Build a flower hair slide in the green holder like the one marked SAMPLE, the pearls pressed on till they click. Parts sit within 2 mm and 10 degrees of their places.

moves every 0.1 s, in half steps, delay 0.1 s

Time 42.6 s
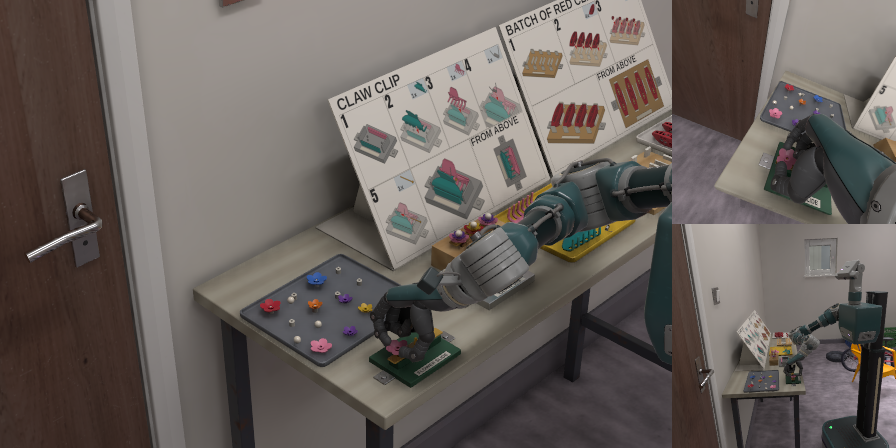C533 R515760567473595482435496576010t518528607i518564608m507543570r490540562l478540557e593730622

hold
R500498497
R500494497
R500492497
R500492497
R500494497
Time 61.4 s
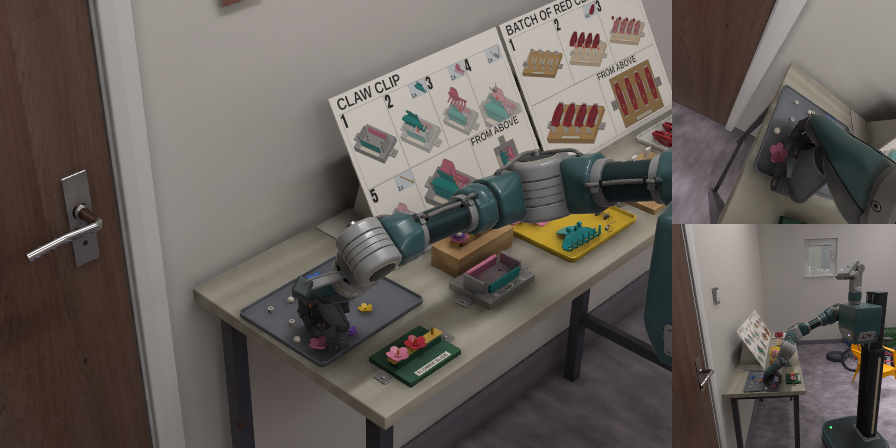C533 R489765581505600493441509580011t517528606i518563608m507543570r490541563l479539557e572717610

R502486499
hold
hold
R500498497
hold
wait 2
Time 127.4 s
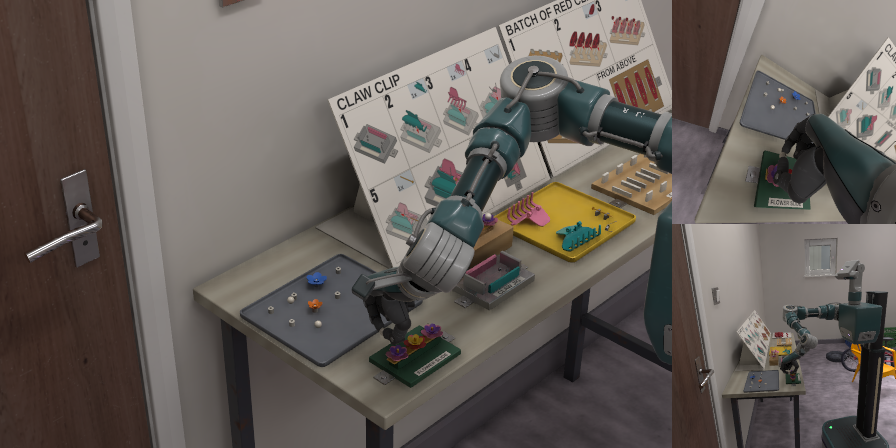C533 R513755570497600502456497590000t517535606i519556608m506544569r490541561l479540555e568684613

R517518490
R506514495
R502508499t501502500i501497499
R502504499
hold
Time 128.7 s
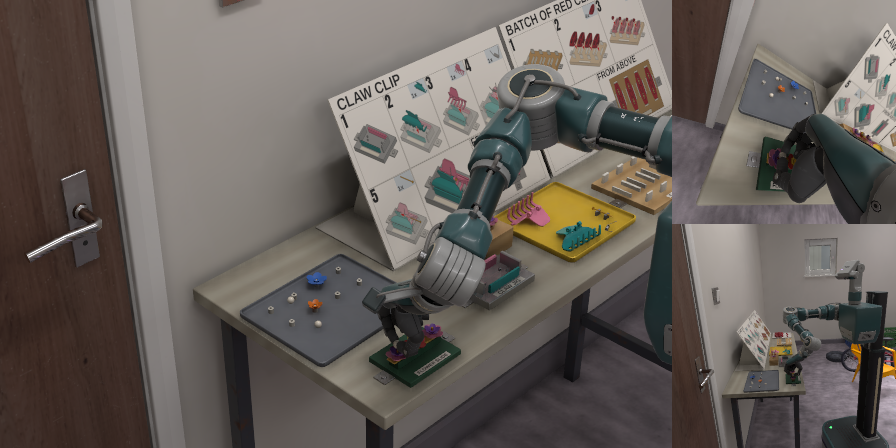C533 R516759569499600502459498591000t518535607i519556608m506544569r490541561l479540555e567687612

R502508499
R500508497
R500506497
hold
hold
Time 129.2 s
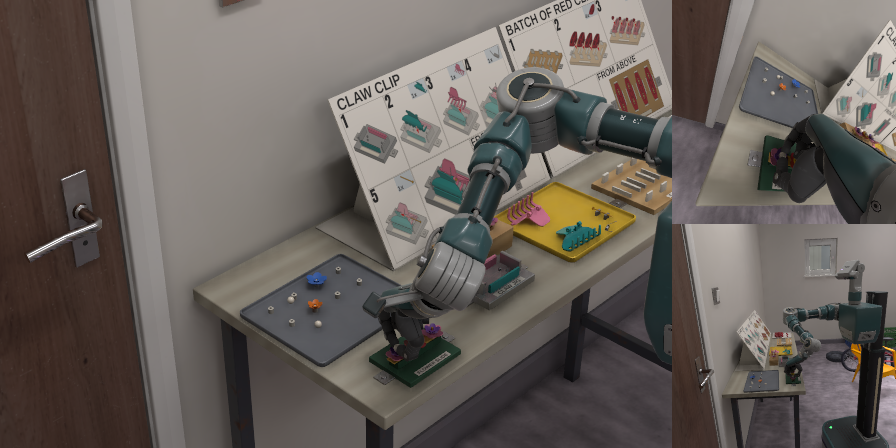C533 R517761569499600502459498591000t518535607i519556608m506544569r490541561l479540555e567688612

hold
Rt500502499i500498499
Rt500501500i500499500
Rt500499500i500501500
hold
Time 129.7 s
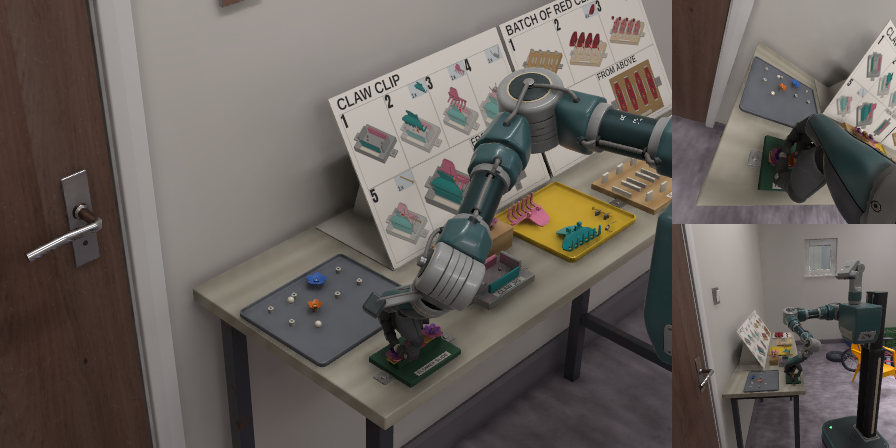C533 R517761569499600502459498591001t518534607i519556608m506544569r490541561l479540555e567688612

Rt500498500i500502500
Rt500497500i500503500
Rt500496501i500504500
Rt500497500
hold
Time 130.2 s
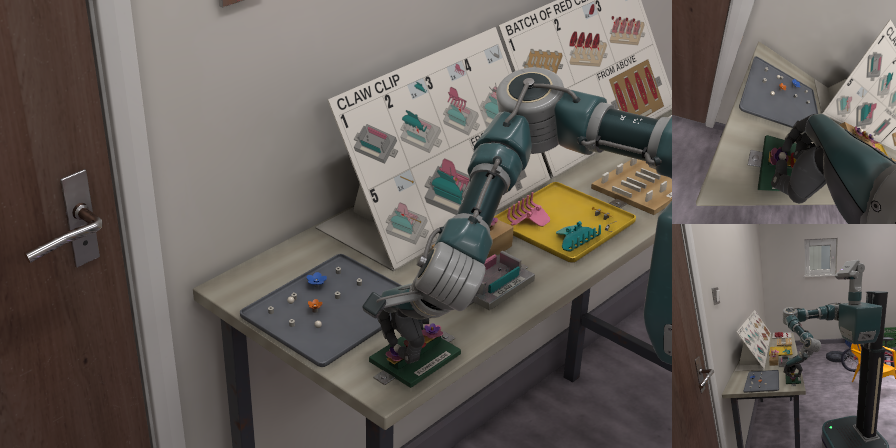C533 R517761569499600502459498591007t518530607i519560608m506544569r490541561l479540555e567688612

R502492499i499502500m500500501r500500501l500500501
R502486499t500502500m500500503r500500502l500500502
R499486498m500500504r500499503
R497490500m500500504r500499503l500500502
R497494500498500501500r500500502
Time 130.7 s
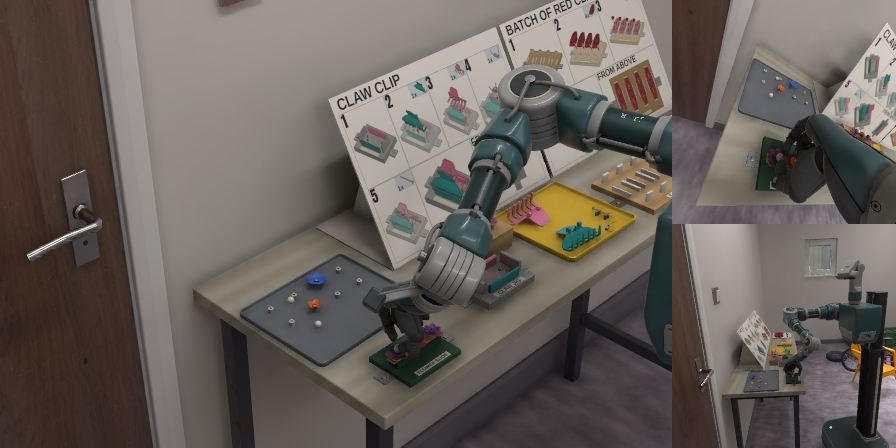C533 R516759569499600502459498591007t518531607i518562608m506543572r490540564l478540557e567687612

Rr500500502
Rm500500501l500499501
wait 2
Rt499505500i500494500l501500501
hold
Rt500504500i501494500
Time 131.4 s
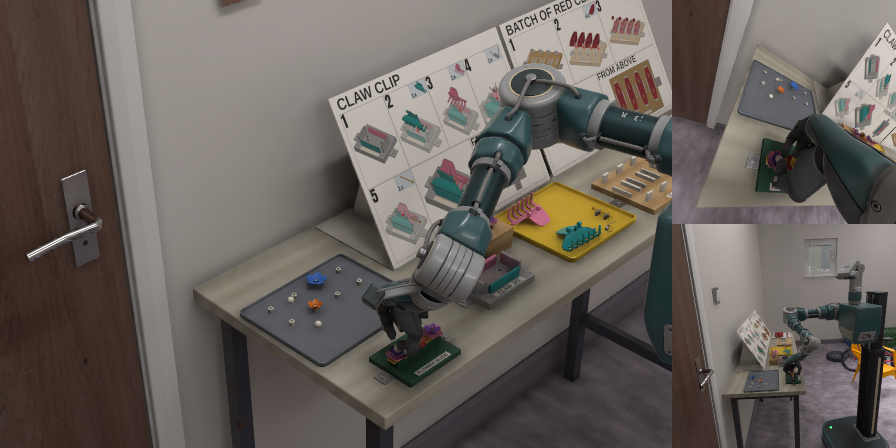C533 R516758570498600501459498591003t517534607i518560609m506543574r490540566l479539559e568687613

Ri501494500
Ri501494499
Rt500501499
Rt500503499
Rt500504500
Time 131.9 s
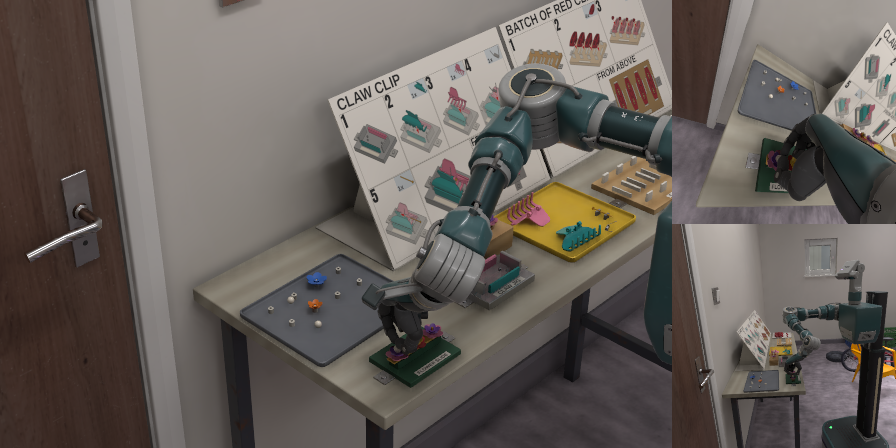C533 R516758569498600501459498591000t518537606i519552608m506543574r490540566l479539560e567687613

Rt500504500
R500504497t500504500
R500510497t500502498i500497498m500500499r500500499l500500499
R502512499m500500497r500500497l500500497
R502514499t501506496i501492495
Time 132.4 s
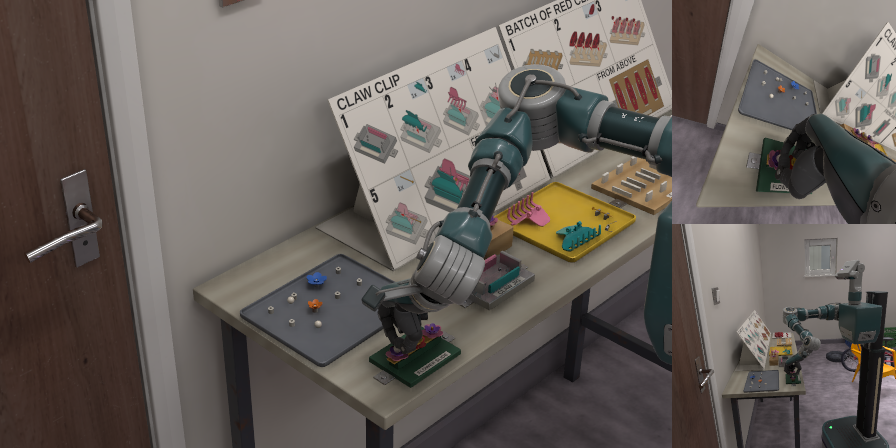C533 R516759569498600501459498591000t517541606i519552608m506543574r490540566l479539560e567687613

R502516499t503516490i504484489m500500497r500500497l500500497
R502518499t505526481i506475479m500500497r500500497
R503522498t506530476i507473475m500500497r500500497l501501498
R503526498m500500497r500500497l501501498
R503530498i507473474m500500497r500500497l500501498
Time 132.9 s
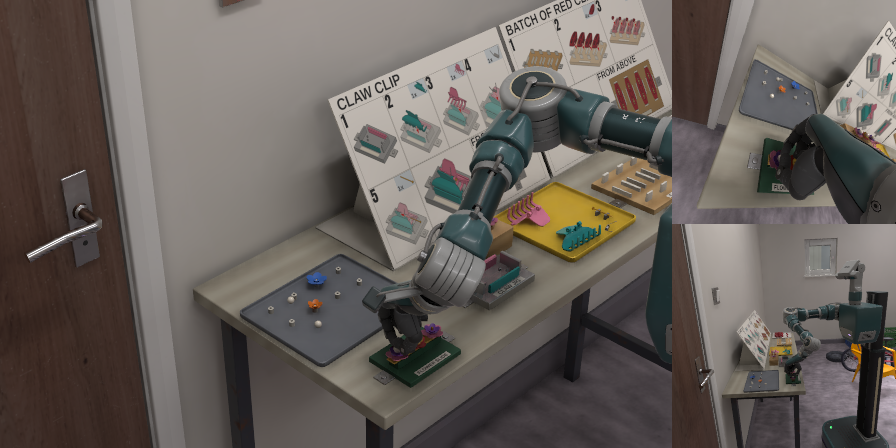C533 R516759569497600501459498591000t517541604i520551606m506544569r490540561l479540555e567688613

R502534499m500500497l500500498
R499500498500500500500m500500497r500501498l500500498
R500500500500500497500i507471475l500501498
Rm500501498r499501499
Rt507526475i508470473r499501499
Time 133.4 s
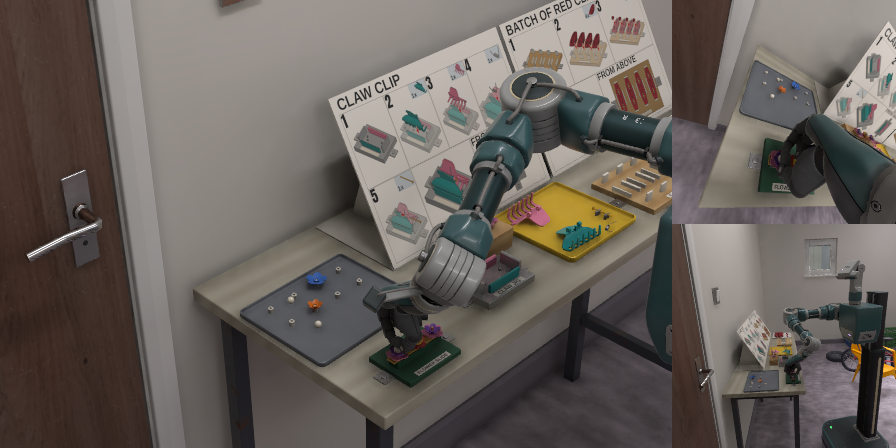C533 R515759569498600501459498591000t517545605i519553607m506544564r491541557l479541552e567688613

Rm500501499
Rr500501499
R504502499i508471473
R504496499t505518484i506478482m500500502r500500501l500500501
R503490500t502501496i501496495m500500506r500499504l501497503
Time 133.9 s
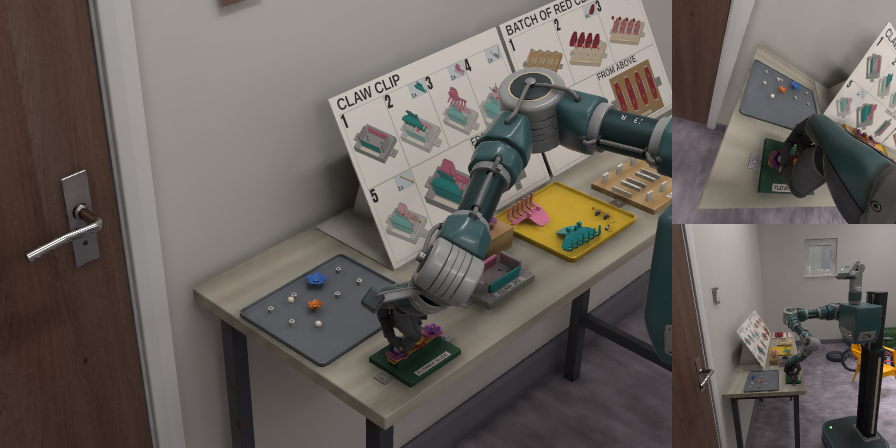C533 R516759569498600501459498591000t517544605i519553607m506545563r490542556l478542551e567688613

R490482507502494499500t501487501i499510500m500498508r500498508l501498507
R476480518502484499500t501485503i499513502m500499508
R453486537500470500500t500487504l500500504
R433494555500460500500t499495501i499505501r500500502e527480532
R420498567500452500500m500500502r500500502l500500501e530484533
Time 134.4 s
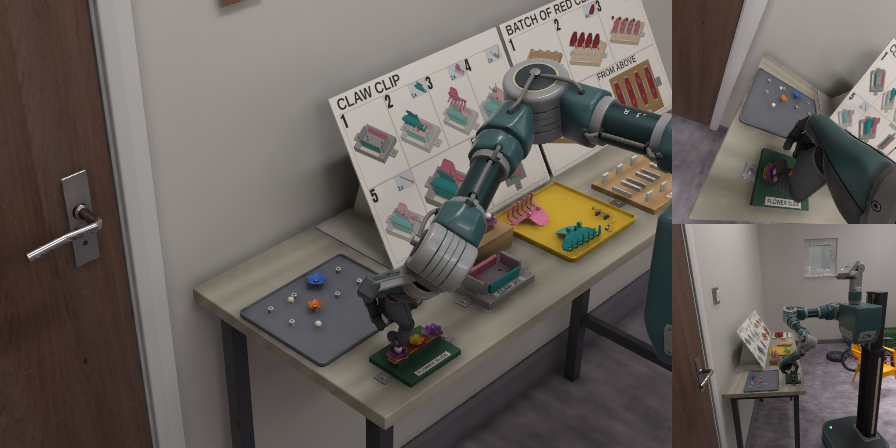C533 R511756574499600502449498586009t518530607i518564608m507543573r490540564l479539558e570685616

R414502569500448500500i499500500e526494528
R419514568501448502500i500499500e522506523
R424516562501454502500
R447530542501466502500t501501500
R470534523501480502500
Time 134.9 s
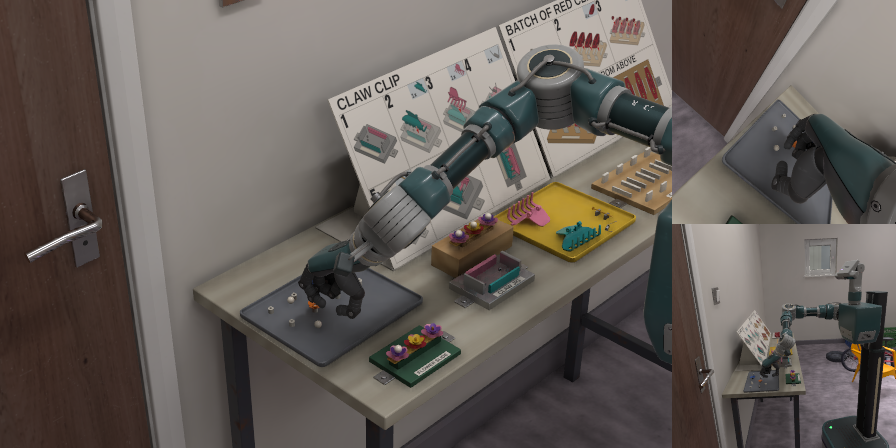C533 R489759593500600502416499555010t517529606i518565608m507543575r490540566l479539559e576685622

R490530507i500499500
R497520500
R500510497
R500506497
hold
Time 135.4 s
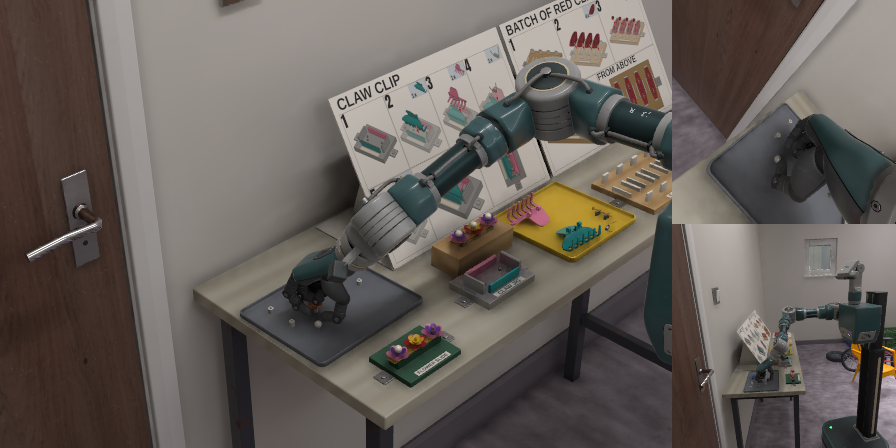C533 R486764595499600502413498550008t518530606i518564608m507543575r490540566l479539559e576688622

hold
hold
R502504496498500501500
R502510496
R503514498498500501500
R500514497
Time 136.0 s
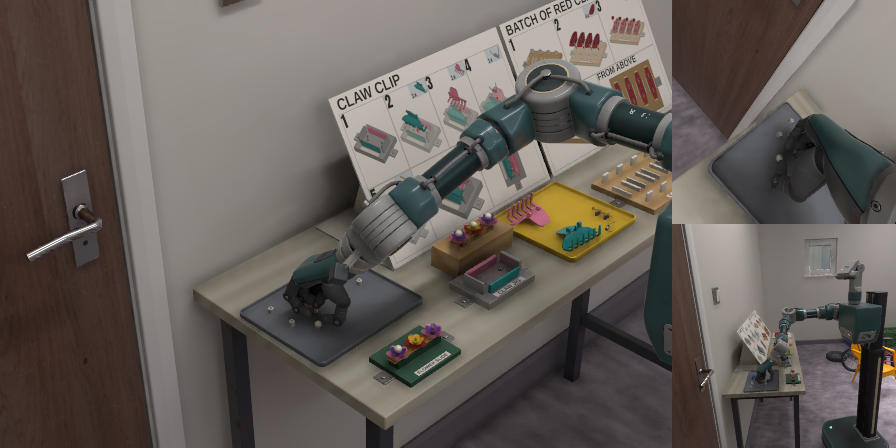C533 R487766595498600501413498550008t518530606i518564608m507543575r490540566l479539559e576690622

R500512497
R500508497
hold
hold
Rt500502500i501497500
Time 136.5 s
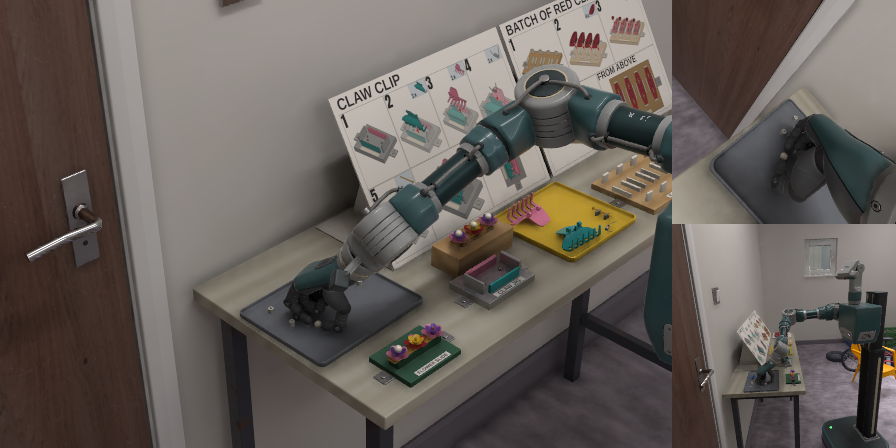C533 R487768595498600501413498550008t518530606i518564608m507543575r490540566l479539559e576691622

Rt500504500i501495500
Ri501495500
Rt500503500i500495500
Rt500502500i500495500
Rt499502500i500495500
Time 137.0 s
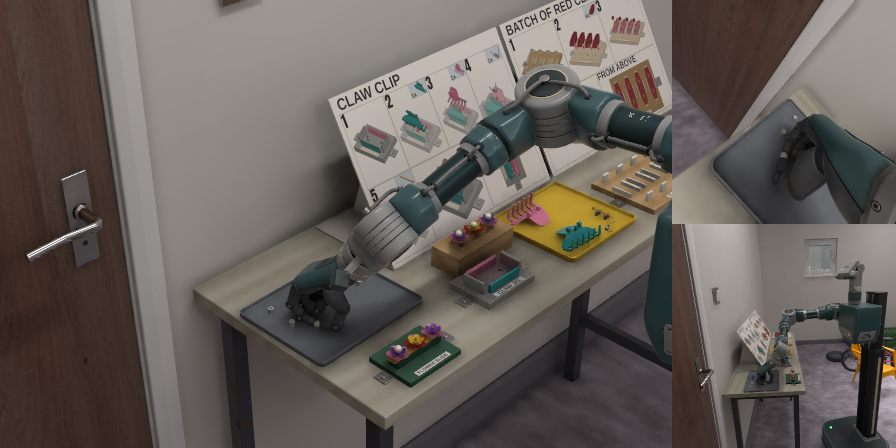C533 R487768595498600501413498550001t518535607i518557608m507543575r490540566l479539559e576691622

Rt500499499i500499499m500500499
Rt500500498i500499498m500500497r500501498l500500498
Rt501502498i501497498r500500497
Rm500500497r500500497l501500497
Rm500500497r500500497
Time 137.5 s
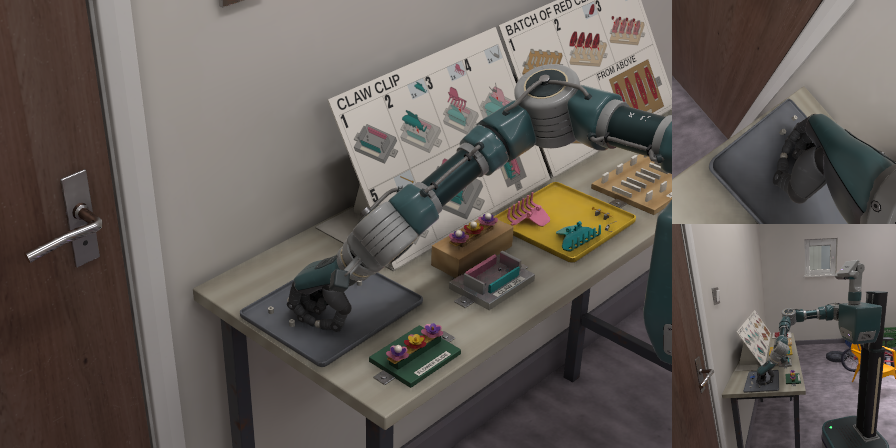C533 R487768595498600501413498550000t518534606i519555608m507543571r490540564l479539557e576691622

R500498497t500502500l500501498
R500496497m500500498r500501498
R500492497
R500490497
R500484497
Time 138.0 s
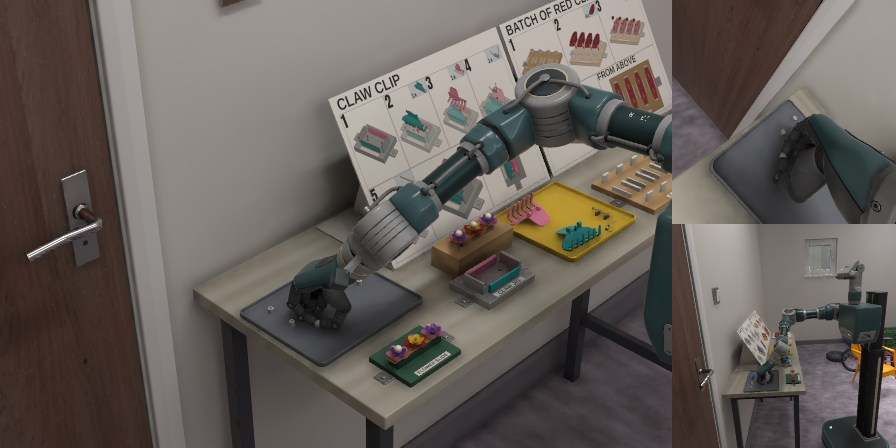C533 R487767595498600501413498550000t518534606i519555608m507543569r490541561l478540555e576691622

R500480497
R500480497
R502486499
R502492499e500492500
R500496497e499492498
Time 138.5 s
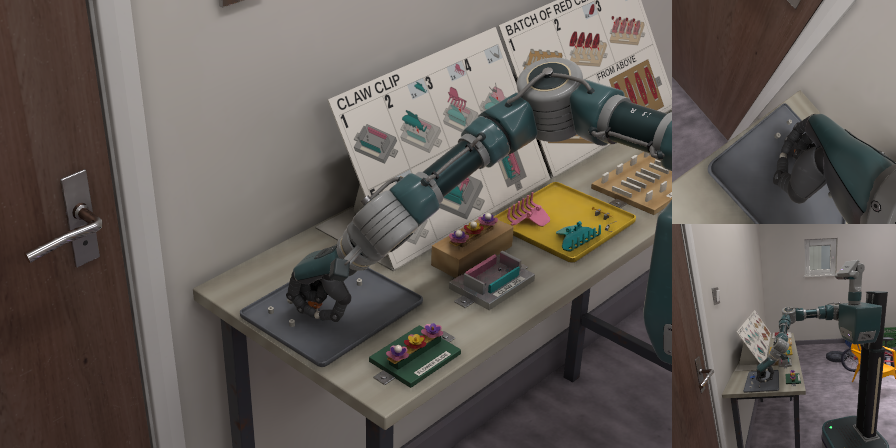C533 R487764595498600501413498550000t518534606i519555608m507543569r490541561l478540555e576689623

hold
hold
hold
R505486496
R511472494500504500500
R530462483500514500500
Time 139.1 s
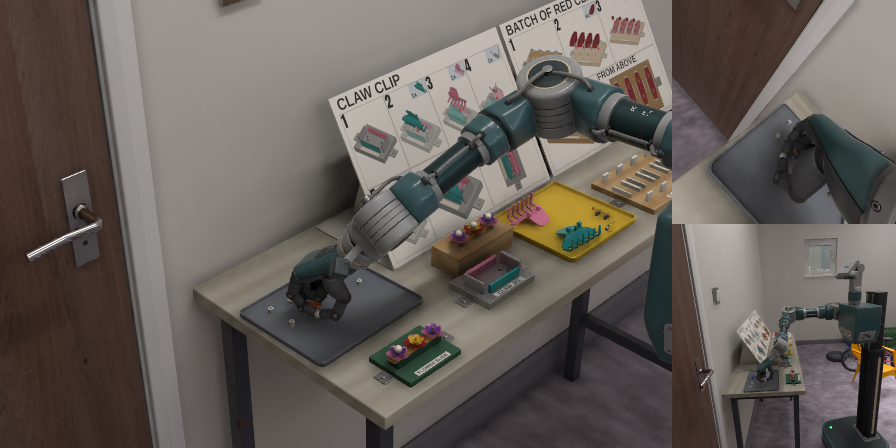C533 R487763594498600501413498550000t518534606i519555608m507543569r490541561l478540555e576687623

R553462471500526500500
R574470459500536500500e504476502
R584482455502542499500e496480495
R589492451500544497500e489492488
R589496451500544497500
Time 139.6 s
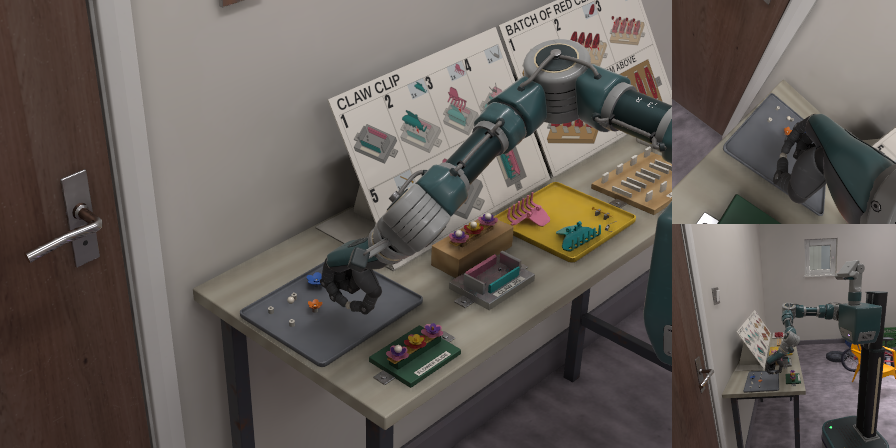C533 R501755587497600501428498569000t518534606i519555608m507543569r490541561l478540555e578682624

R585500454500542497500
R578504457500538497500
R558512467502530499500
R536518478502518499500e485516486
R518518487499508498500e490512493
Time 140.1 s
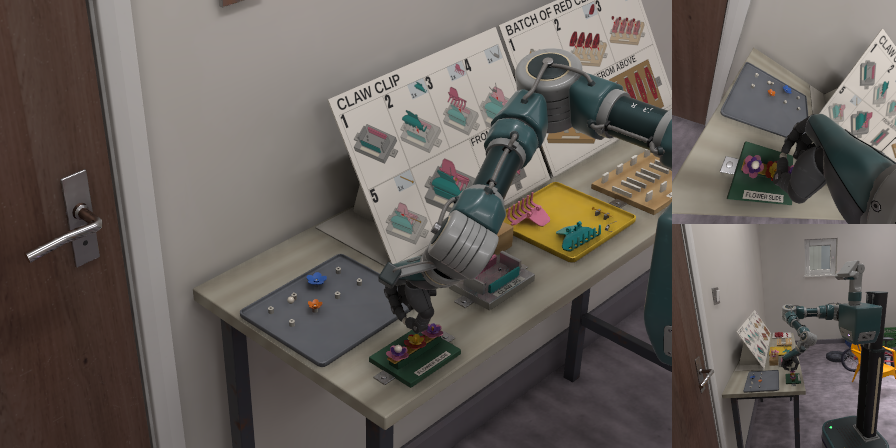C533 R522756576498600502457497590000t518534606i519555608m507543569r490541561l478540555e573686619

R505514494e496508495
R502512496
R499502498
hold
hold
hold
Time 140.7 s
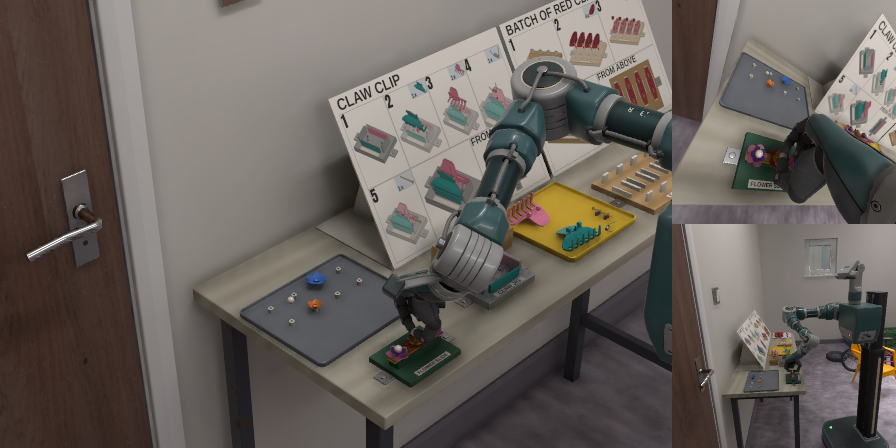C533 R523759575499600501458498591000t518534606i519555608m507543569r490541561l478540555e573687619

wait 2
R502500499
R504502499
R504506499
R503506498
R500506497
R500508497
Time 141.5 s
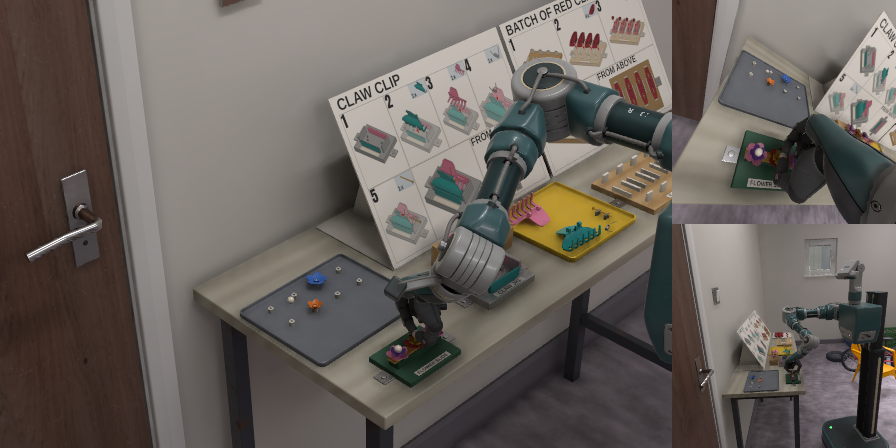C533 R523760575499600501458498591000t518534606i519555608m507543569r490541561l478540555e573688619

hold
hold
R500500497
hold
hold
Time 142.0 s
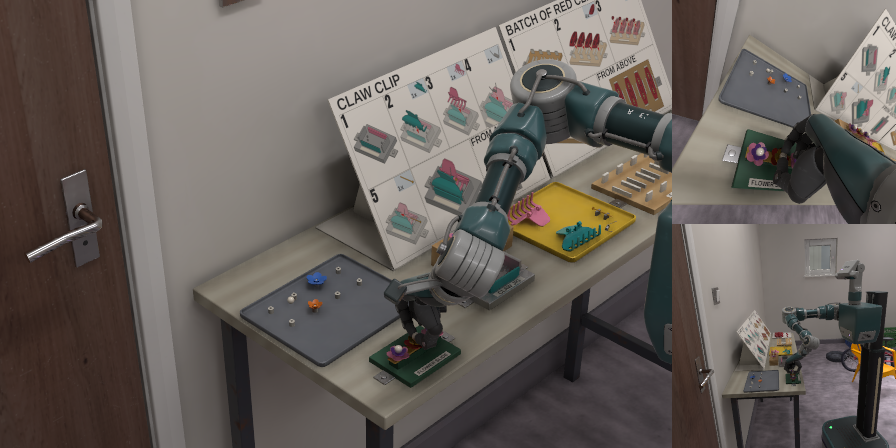C533 R523761575499600501458498591000t518534606i519555608m507543569r490541561l478540555e573688619

Rt501501499i500499500
Rt501500500i500499500
Rt500499500i500501500
Rt499498500i500502499
Rt499497500i500503500
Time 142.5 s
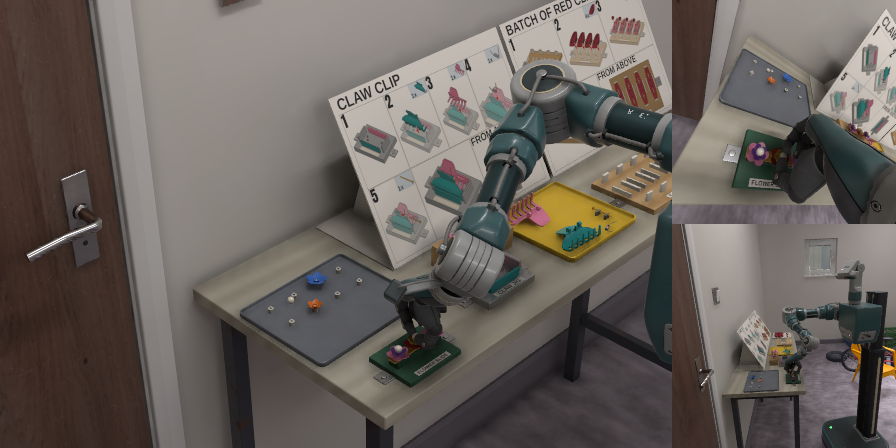C533 R523761575499600501458498591002t518534606i519556608m507543569r490541561l478540555e573688619

Rt500497500i500503500
Ri499504500m500500502r500500502l500500501
Rt500501500m500500504l500500502
R500496497t500501500i499502500m500500504r500500502
R500490497m500500503r500500502l500500502
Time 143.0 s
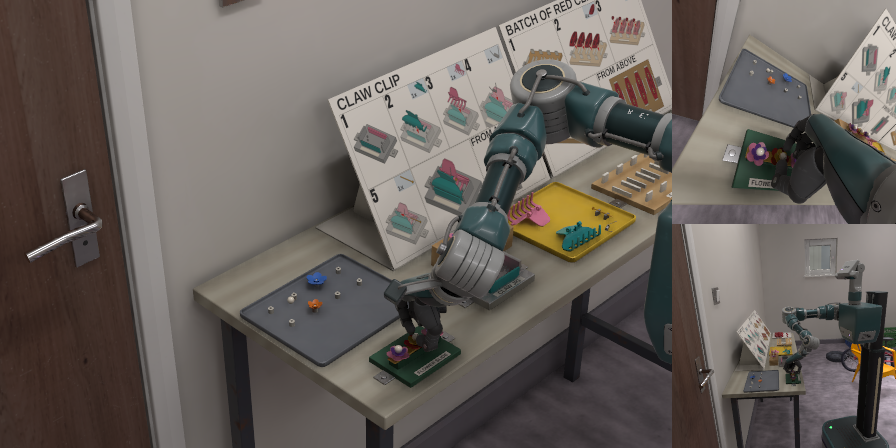C533 R523761575499600501458498591006t518531606i518562608m507543572r490541563l478540557e573688619

R499486498r500500502
R500488500503500500500r500500502
R500492500m499500501l501500501
Rr500499501
R499498498l500499501
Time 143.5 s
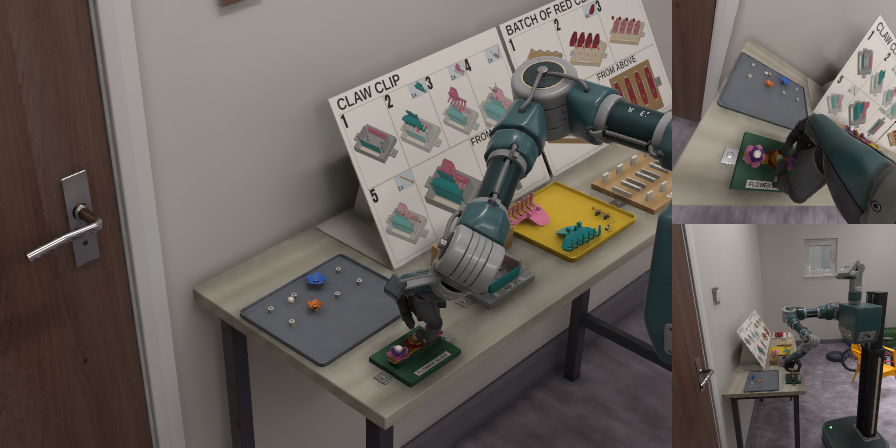C533 R523758576499600502458497591006t518531606i518562608m506543574r490541565l479540558e573687619

Rl500499501
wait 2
Rt500505500i501495500
hold
Ri501495500
Rt500502500i500495500
Ri500495500
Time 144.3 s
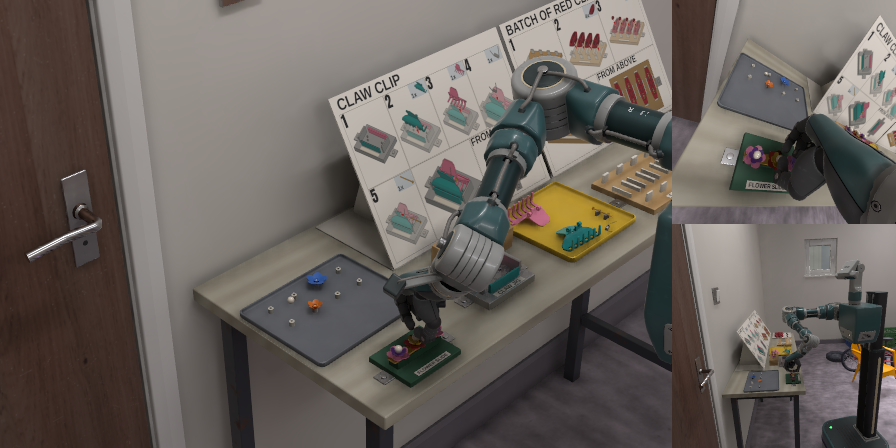C533 R523758576499600502458497591000t518536606i519557608m506543574r490540566l478539559e573687619

Rt500501500i500495500
Rt500502500
Rt500503500
R500502497t500504500
R500506497t500505500
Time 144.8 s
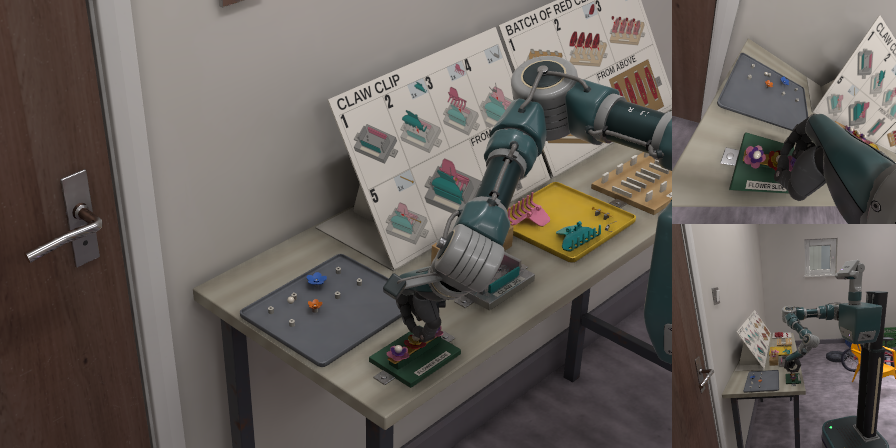C533 R523758576499600502458497591000t518538607i519552609m506543574r490540566l478539559e573687619

R500510497t500503498i501495497
R502512499t502513491i503485490m500501498r500501498l500500498
R502514499t503516489i504482487m501500497r500500497l501500497
R503518498t505526479i506475477m501500497r500500497
R503522498t506529474i507472472m500500497r500500497l501501497
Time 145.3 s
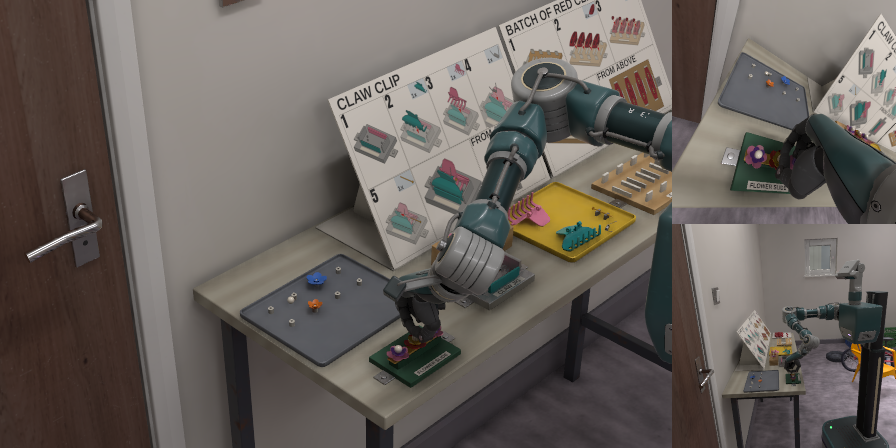C533 R523759576498600502458497591000t518541605i520551607m506543572r490540564l479539558e573688619

R503524498m500500497r500500497
R503528498i507472473m500500497r500500497l500500498
R504532499t506528476m500500497r500500497l500500498
R504534499i507471474m500500497l500500498e495514494
R499500498500500500500m500500497r500501497l500501498
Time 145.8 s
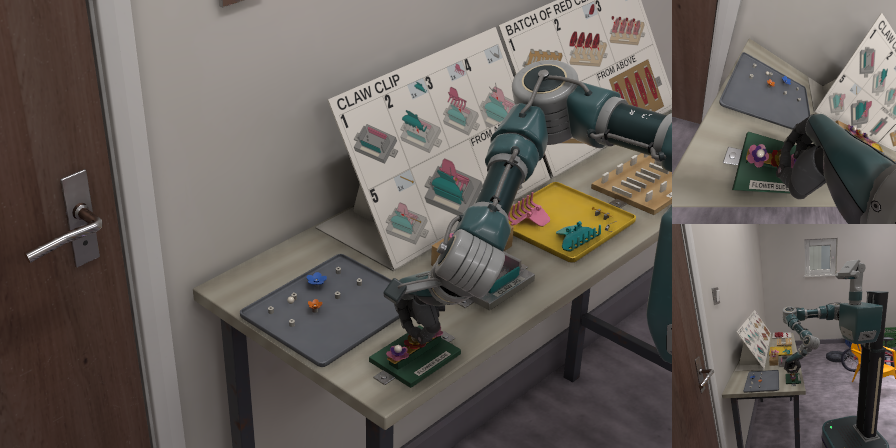C533 R523760575497600502458497591000t517543603i519553606m507543567r491540559l479540554e573688619

Ri507470475l500501498
Rm500501498
Ri508470473r499501499l500501499
Rm500501499
Rm500501499r499502499
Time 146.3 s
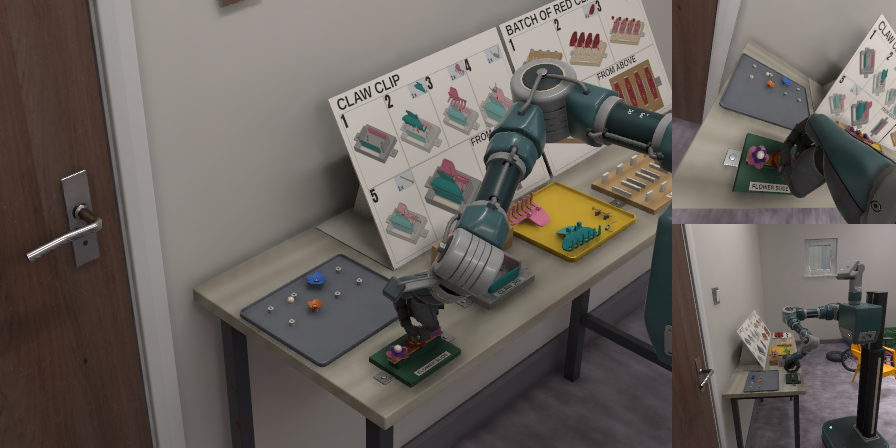C533 R522759576497600502458497591000t517545605i519554607m507544563r490541557l478541551e573688619

Rt507525475
R502500499t506523477i507472475r500501500
R502494499t504513488i505483487m500499504r500499503l501499502
R498486501500498500500t501495498i500502498m500500507r500499504l500499504
R488480507500492500500t500484503i499513501m500499510r500498508l501498507
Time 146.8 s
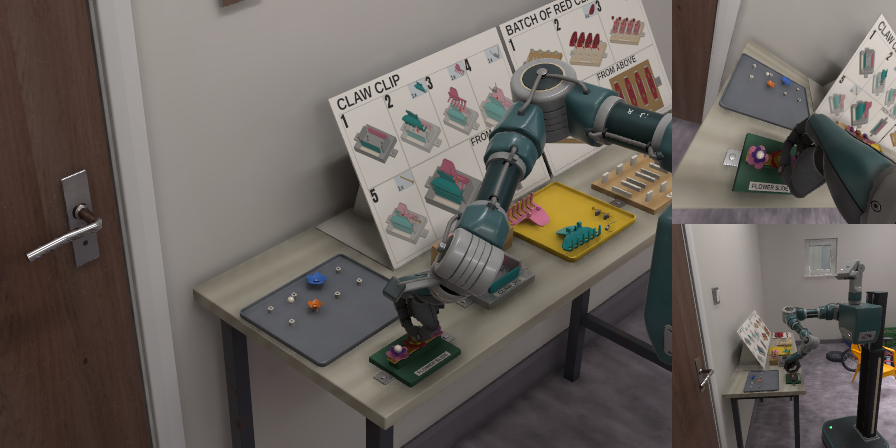C533 R522759576497600502458497591000t517543604i519553606m507544565r490542558l479541552e573687619

R470480520502482499500t500485502i499514502r500499504l501498506
R445488536502468499500m500499504
R427496549500456500500t500497500i499503501m500500502r500500502l500500502
R419500558500450500500i499500500e532486529
R414500562500448500500r500500502e528486524
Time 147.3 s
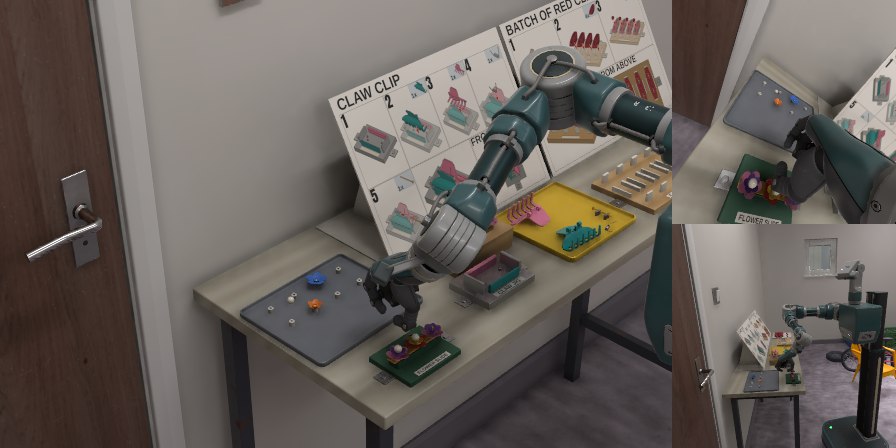C533 R510756584498600502437498577012t517528606i518566608m507544574r490541564l479539559e579683625

R411498561501446502500t500501500i500499500e520494517
R411498561501446502500i500499500r500500501
R413500560500446500500i500499500
R414506559500448500500i500499500
R417516557500450503500t500501501i500498500
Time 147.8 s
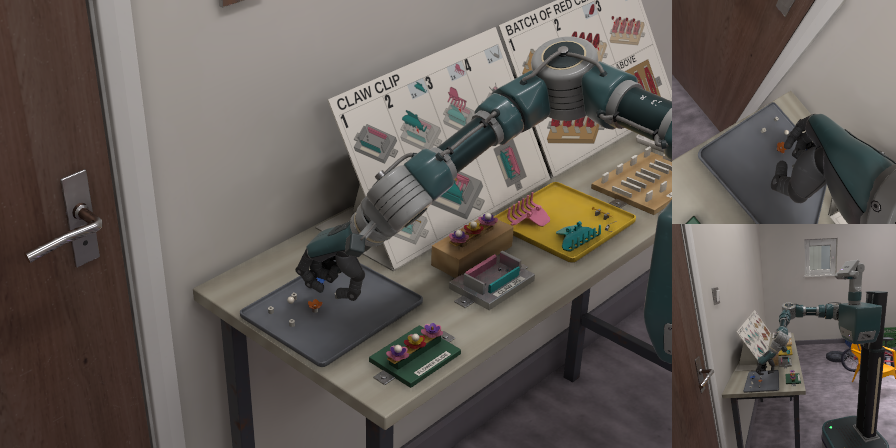C533 R490756599499600501410499544010t517529606i517565608m507544574r490541566l479539560e581683627

R430526547500458503500e474532479
R454532529500472503500t500501500i500499500
R477532512501486502500
R494526502501494502500
R499516498
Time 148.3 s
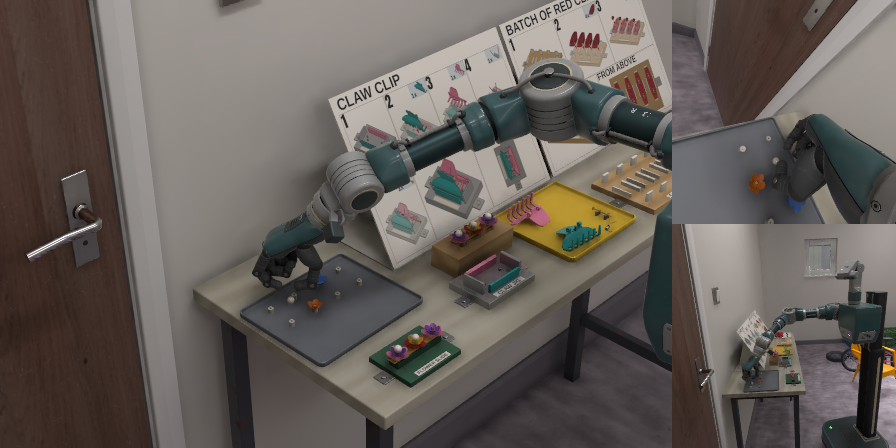C533 R475762610499600501401499514008t517531606i518564608m507544574r490541566l479539560e577690623

R500508497
hold
hold
R502500496
hold
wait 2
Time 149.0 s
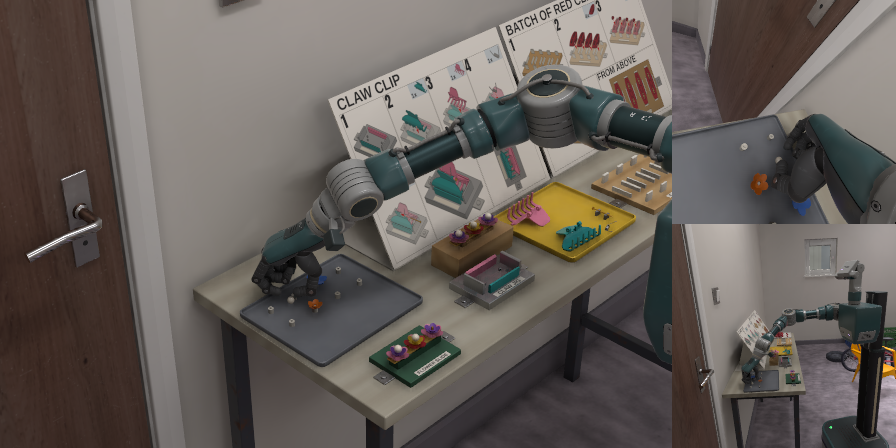C533 R475765610498600501401498513008t517531606i518564608m507544574r490541566l479539560e577692623

R503506498
R504512499498500501500
R504516499
R503514500
R502510499
R502506496
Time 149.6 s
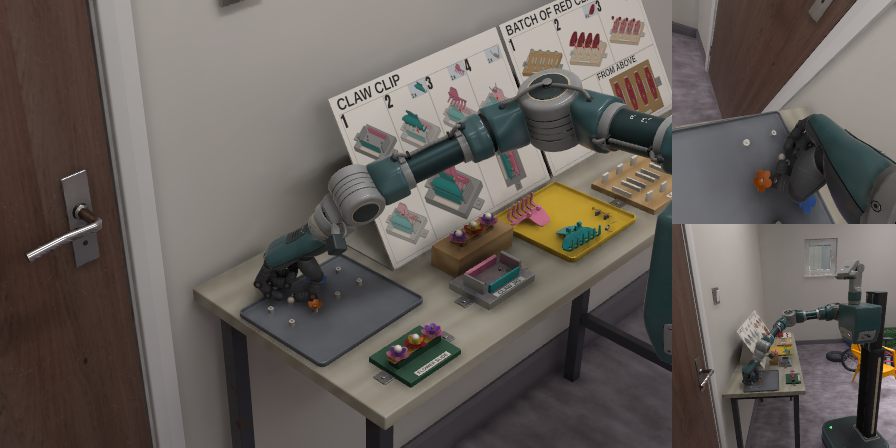C533 R475768611498600500401498513008t517531606i518564608m507544574r490541566l479539560e577694623

hold
R502502496
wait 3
R500500497
R500498497500498497500t500502500i500497500
Rt500504500i501495500
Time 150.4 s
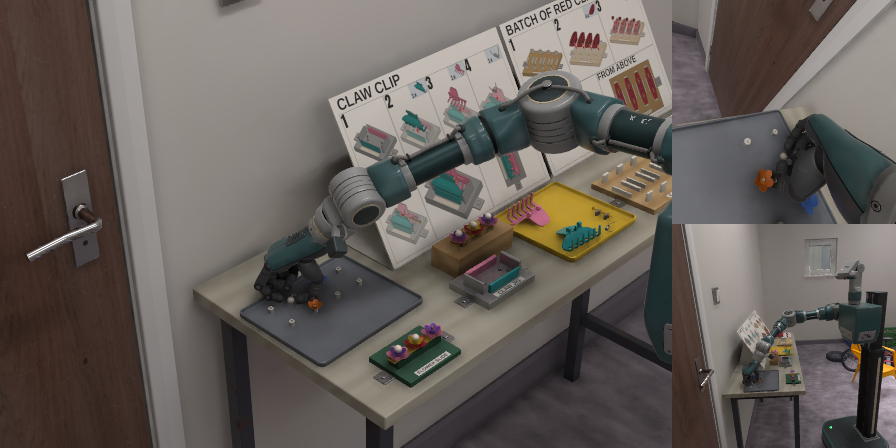C533 R475768611498600500401498513008t517531606i518563608m507544574r490541566l479539560e577694623

hold
Rt500503500i501495500
Ri500495500
Ri500495500
Rt500499499i500499499
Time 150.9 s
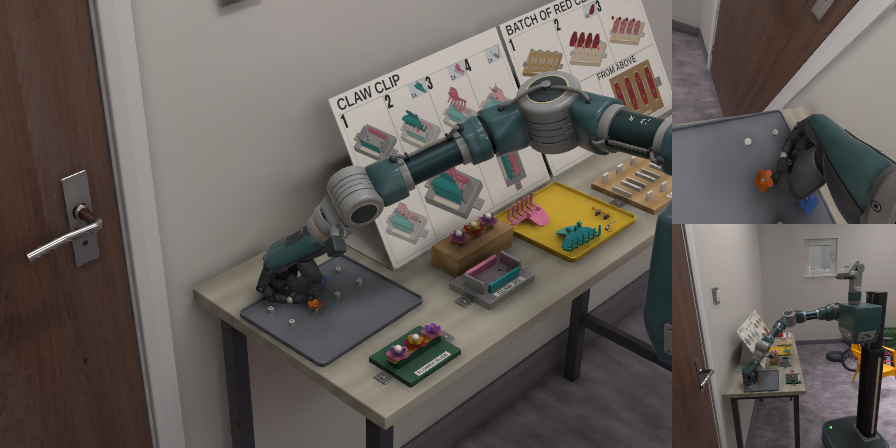C533 R475768611499600500401499512001t517534607i518557608m507544574r490541566l479539560e577694623

Rt500500499m500500497r500500498l500500498
Rt500502499i500498499r500500497
Rt500503499m500500497r500500497l501500497
Rm500500497r500500497
Rr500501498l500501498
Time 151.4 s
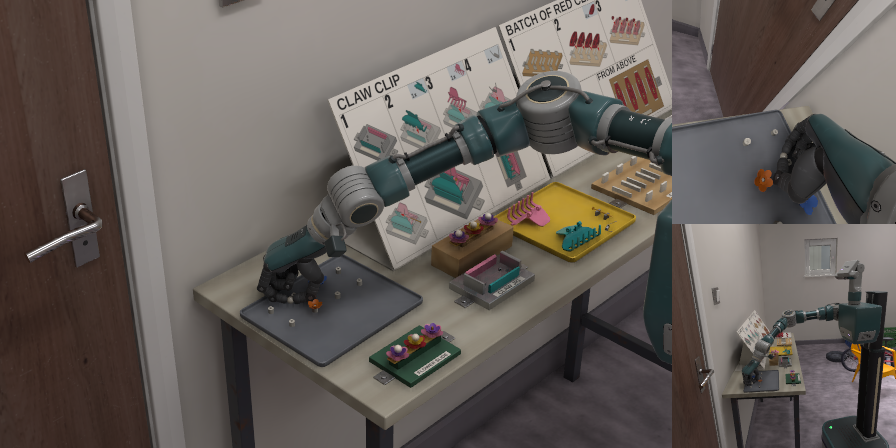C533 R475768611499600500401499513001t517534606i519556608m507544571r490540563l479539557e577694623

R500498497m500500498
R500494497
R500488497
R502482499
R503480498
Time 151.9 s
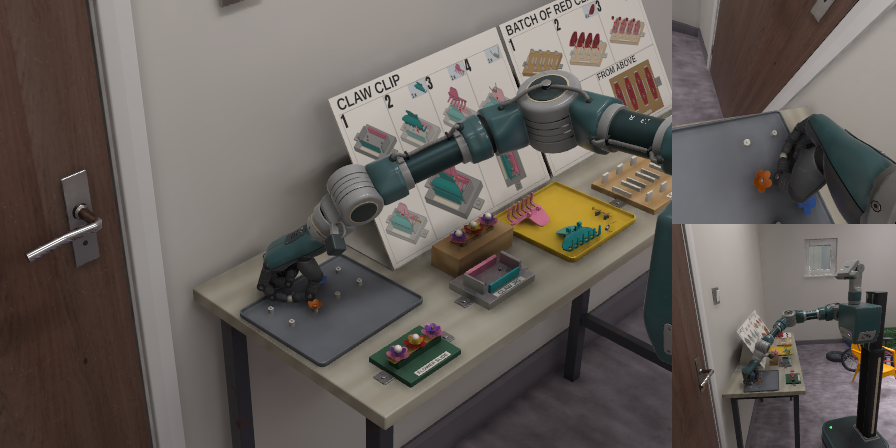C533 R475767611499600500401499513000t517535606i519556608m507544569r490541561l478540555e577694623

R503482498
R500486497
R500490497
hold
hold
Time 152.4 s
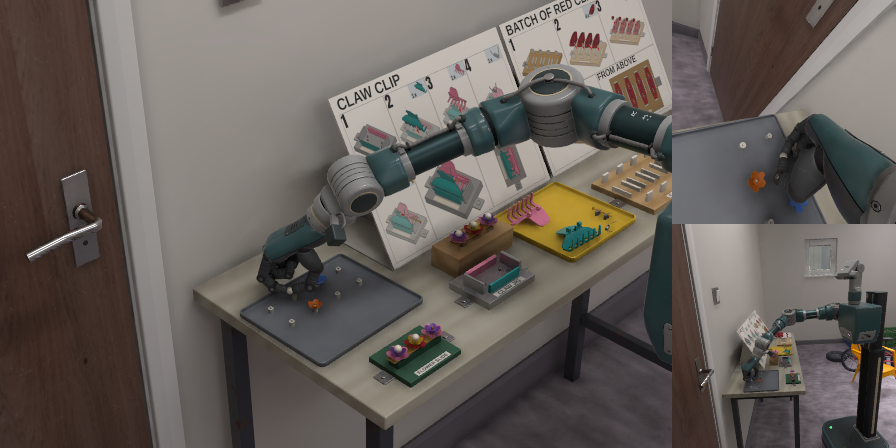C533 R475763611499600500401499512000t517535606i519556608m507544569r490541561l478540555e578692624

hold
R506484495500502500500
R517468490500508500500
R542458476501522502500
R570464460502536499500i501497499r500500499l501500499e526446521
R590474450502546499500
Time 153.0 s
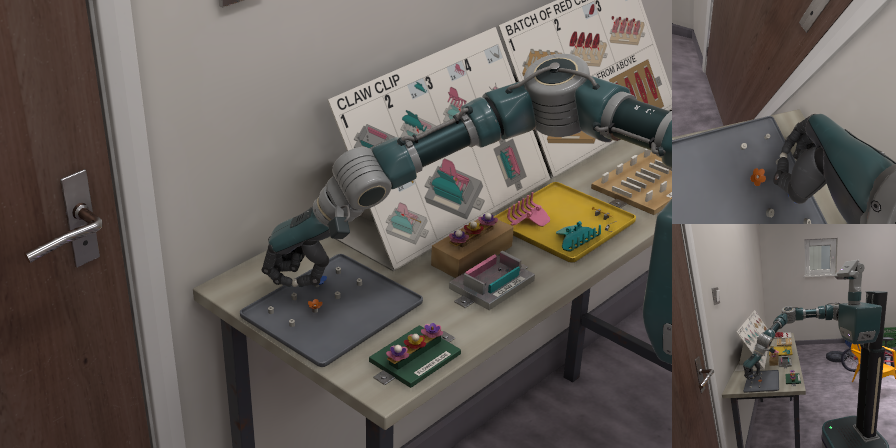C533 R481757608498600500403498523000t517535606i519556608m507544569r490541561l478540555e582684628

R599486446500552500500
R601496445500556500500
R601498445499556498500e499494498
R603500443500556497500e487494490
R603500443500554497500e482500486
